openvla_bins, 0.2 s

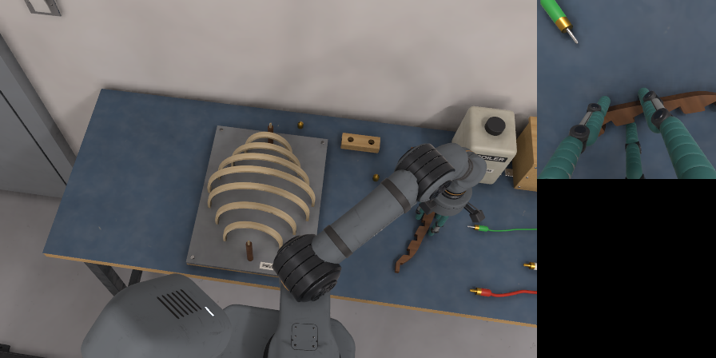R 439 113 1513, 0 47 88, 2 88 -47, 48. Base. Camera 1400, 0 -47 -88

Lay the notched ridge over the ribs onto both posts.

128 128 129 128 128 128 95 128 128 128
